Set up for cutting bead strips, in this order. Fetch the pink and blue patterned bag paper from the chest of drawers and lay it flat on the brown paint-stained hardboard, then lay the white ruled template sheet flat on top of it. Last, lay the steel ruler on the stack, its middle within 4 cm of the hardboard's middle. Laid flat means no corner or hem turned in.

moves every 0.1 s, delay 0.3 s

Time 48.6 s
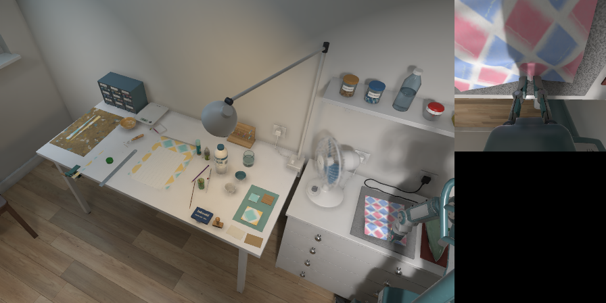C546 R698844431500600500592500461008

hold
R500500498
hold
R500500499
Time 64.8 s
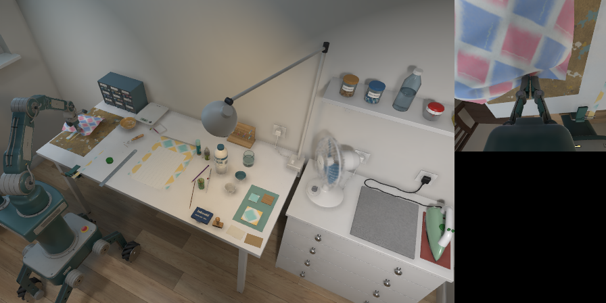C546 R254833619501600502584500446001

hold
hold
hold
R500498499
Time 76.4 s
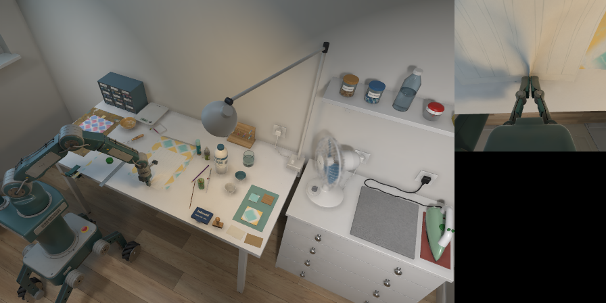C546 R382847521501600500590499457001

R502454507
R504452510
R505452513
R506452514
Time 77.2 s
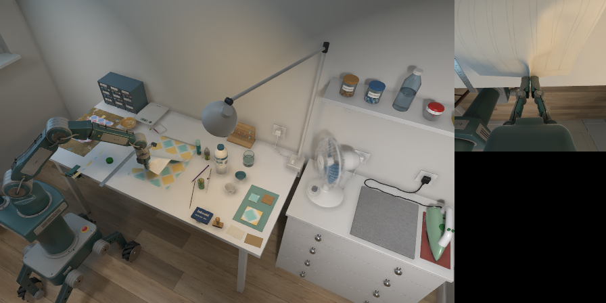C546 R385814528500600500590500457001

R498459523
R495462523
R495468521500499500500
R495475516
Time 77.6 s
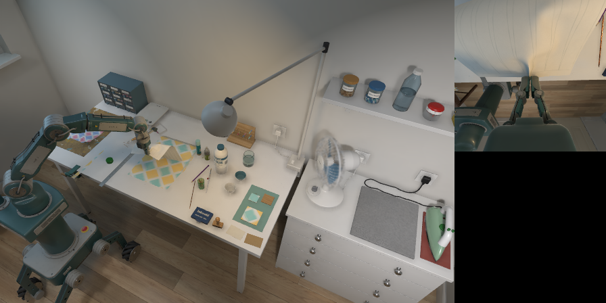C546 R388795537500600500590500457001

R497486509
hold
R499499499
hold
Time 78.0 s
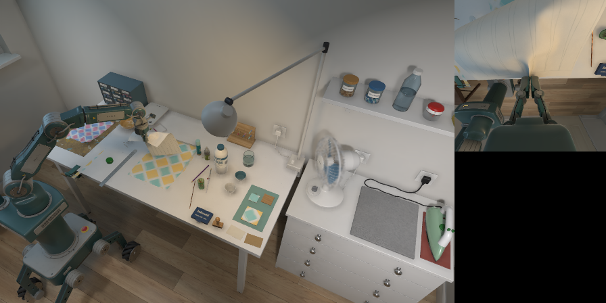C546 R386781546500600500590500457001

hold
hold
hold
hold
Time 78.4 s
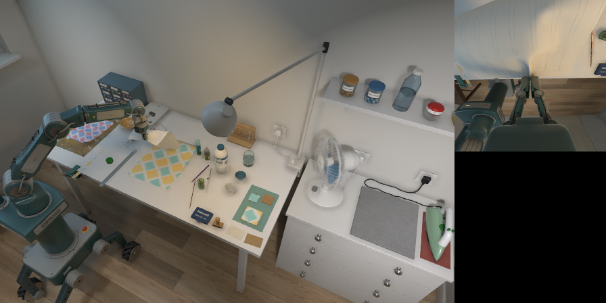C546 R386780547500600500590500457001

hold
hold
hold
hold
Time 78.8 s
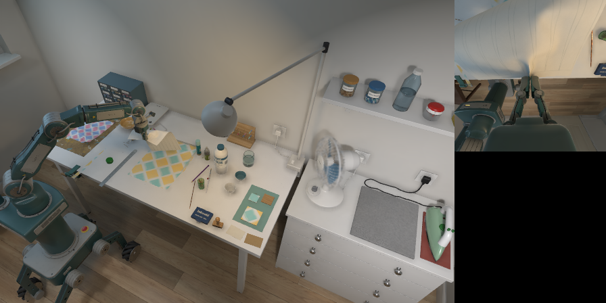C546 R386780547500600500590500457001

hold
hold
hold
hold
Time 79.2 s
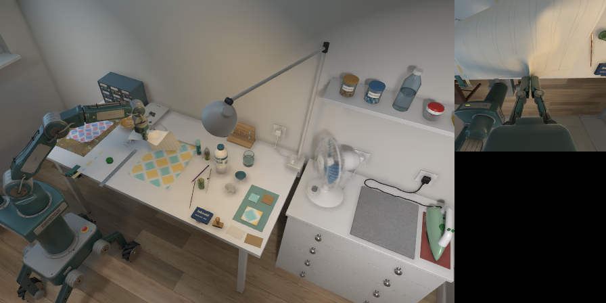C546 R386780547500600500590500457001

hold
hold
hold
hold
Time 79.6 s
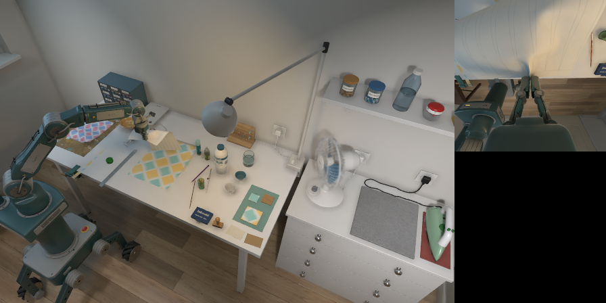C546 R386780547500600500590500457001

hold
R491498506
R482498514501500500500
R473498522
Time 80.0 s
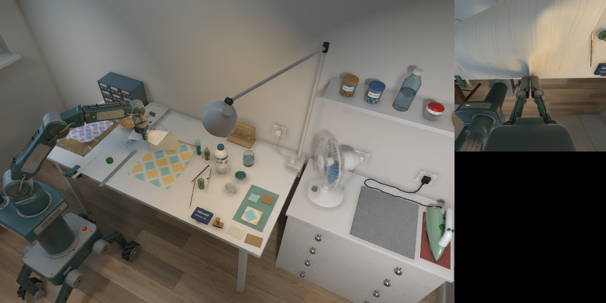C546 R386780547500600500590500457001

R466498527501500499500
R462498530501501499500
R460498532502501500500
R458498534502500500500
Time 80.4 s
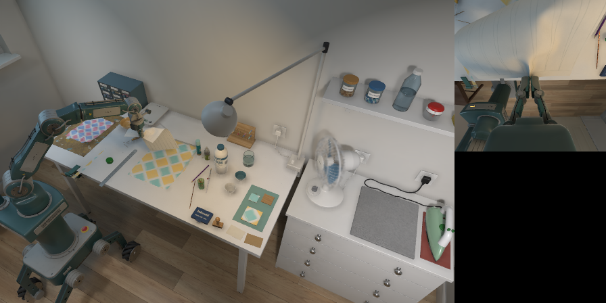C546 R378780554500600501590500457001

R458498534
R459498533501500499500
R459499533502500499500
R459499533502500500500
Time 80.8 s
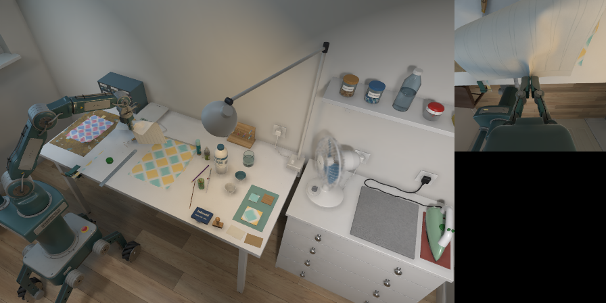C546 R363780567501600503590500457001

R459499533502500500500
R459499533
R459498533501501500500
R460499533502501500500
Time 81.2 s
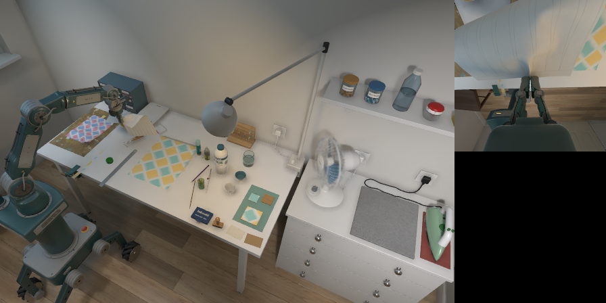C546 R343780584502600505590500456001

R459499533
R460499532502500499500
R460498532
R459498533502500500500
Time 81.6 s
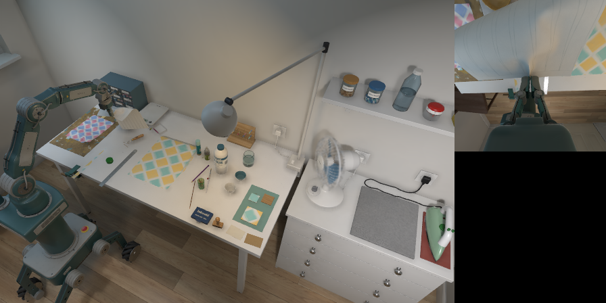C546 R328780598503600506590500456001

R460499533502500500500
R461499532
R460499532502500500500
R460498533
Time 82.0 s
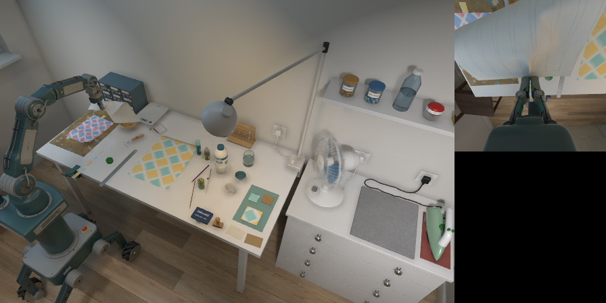C546 R308780615504600508590500456001

R460498532502500499500
R459499532
R460500532502500500500
R462506531
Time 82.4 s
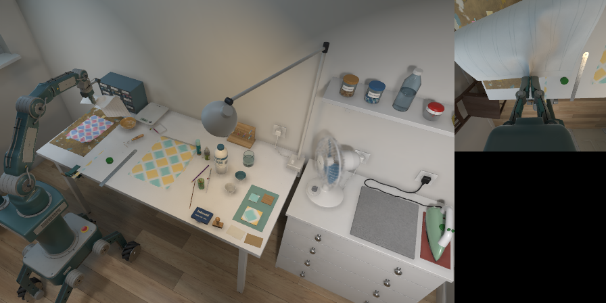C546 R290780630505599510590500455001

R464513527502500500500
R474528513
R484538496
R487537478
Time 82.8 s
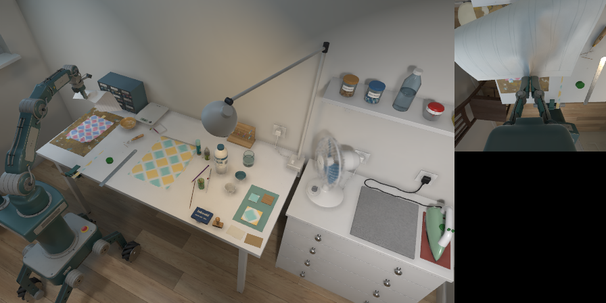C546 R273783645506599512589500455001

R484530465
R482526458500501500500
R482526458
R483530461498500501500
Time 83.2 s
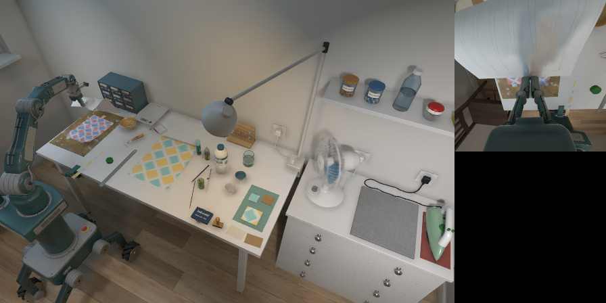C546 R266797643506599513589500455001

R484535465496500502500
R486539469495500502500
R488541472495500502500
R490542476495500502500
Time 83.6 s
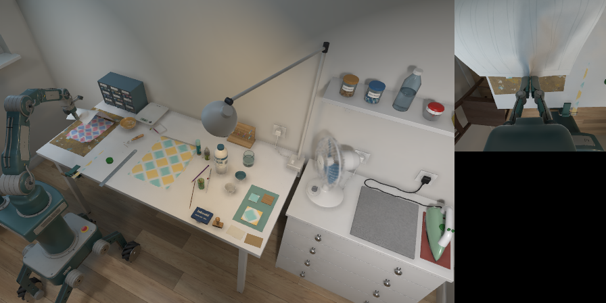C546 R257812624506599511589500455001

R492540481496500503500
R494533486496500503500
R496525490497500502500
R498513495
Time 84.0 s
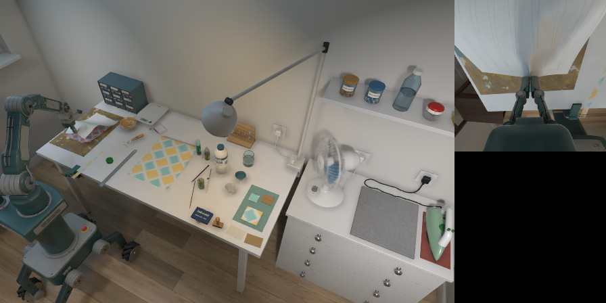C546 R251831613503600504589500455001

hold
R501498499500500500500
hold
R500499499
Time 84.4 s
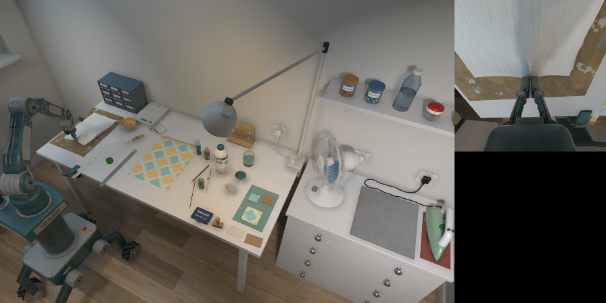C546 R249840610500600501589500455001

R500502497
R500506496499500500500
R500508496
R500508496
R500507497
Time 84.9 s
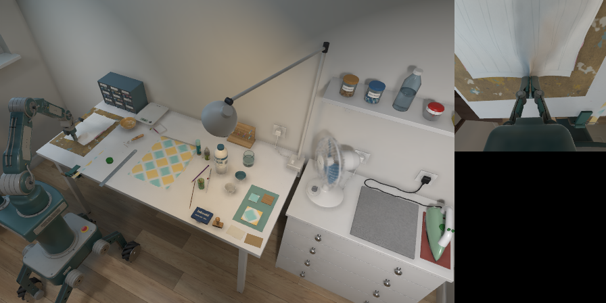C546 R249841610500600500589500455001

R500505498
R500503498
R500501499
R500500499
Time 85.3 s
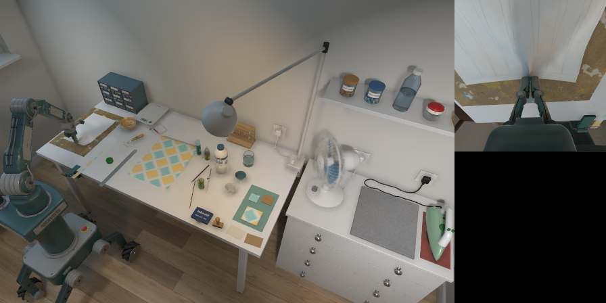C546 R249845609500600499589500455001

R500500499
hold
hold
hold
R501500499500499500511
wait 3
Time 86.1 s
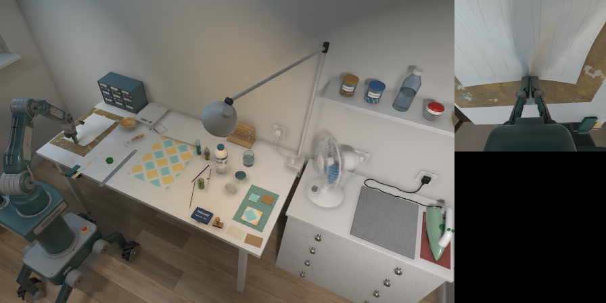C546 R249846609500600500589500455001

R500501498500500500510
hold
R500500498
hold
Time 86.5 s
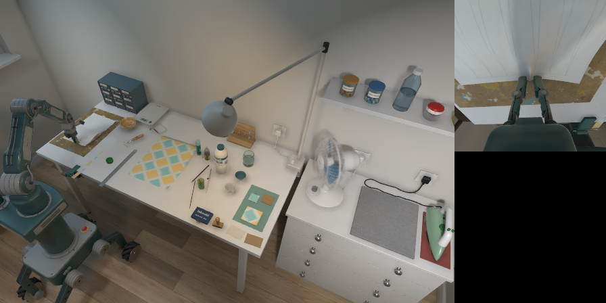C546 R249846609500600500590500456012

R500500499500500500509
hold
hold
R501500498
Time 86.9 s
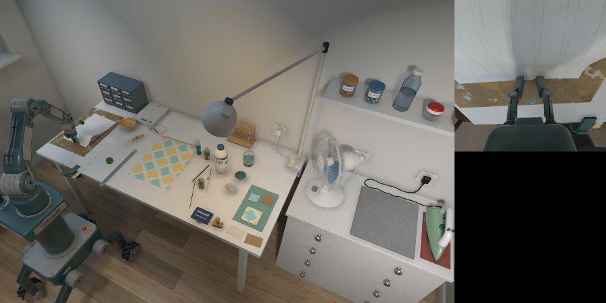C546 R249846609500600500590500456021

hold
hold
hold
hold
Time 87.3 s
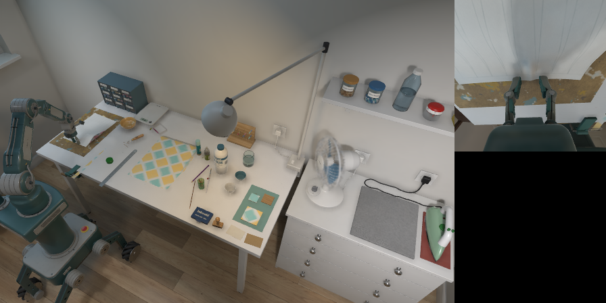C546 R249846609501600500590499456031

R500488499
R501475498
R503462496
R507458491
R517465478
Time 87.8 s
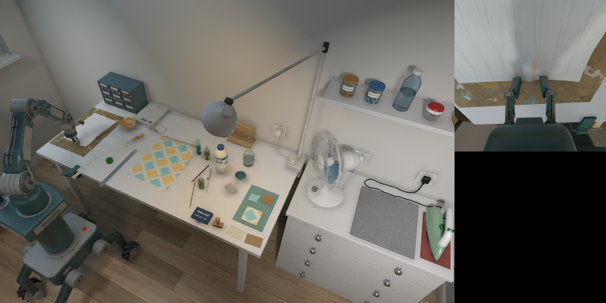C546 R249845609500600500590499456031

R528477465500501501503
R533488459
R534495457499500500504
R534498457
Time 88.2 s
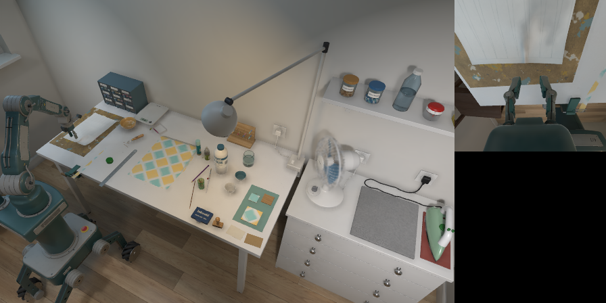C546 R253830604501600500590500456031

R534499456
R534499456500501500500
R534499457500501500503
R534499457
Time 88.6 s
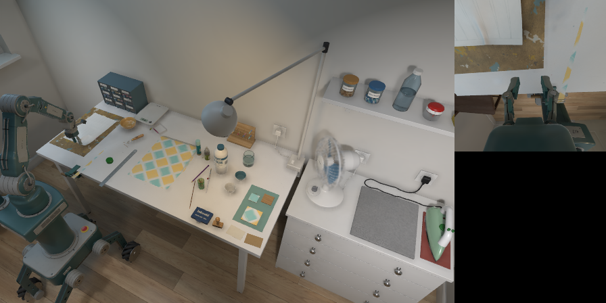C546 R267827586500600499589500455035

R535499456
R534498456
R535498456500500499503
R534499457
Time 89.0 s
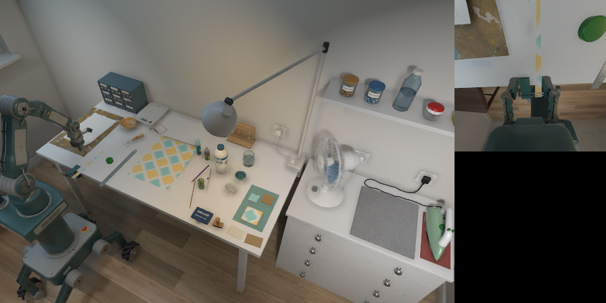C546 R281827567499600500589501454038

R534499457
R534499456500501500500
R534502457
R530512464
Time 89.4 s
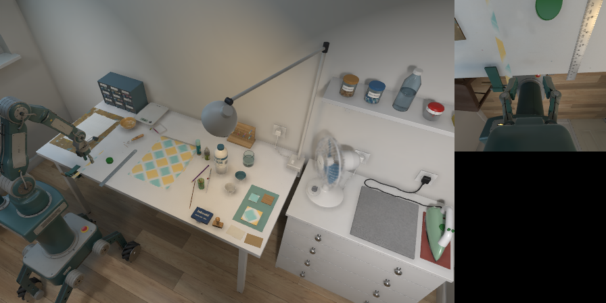C546 R296827548499600500589501454041

R524521470499500499503
R513526483
R504525494
R500515499
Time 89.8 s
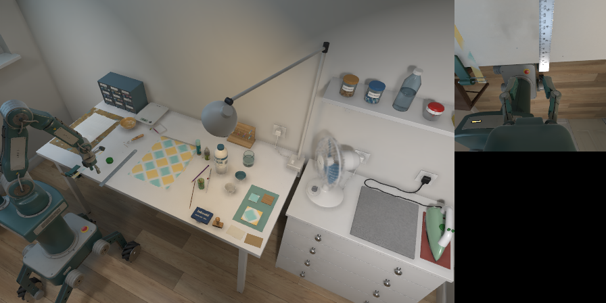C546 R310829530499600501588501453041

R500505500
hold
hold
hold
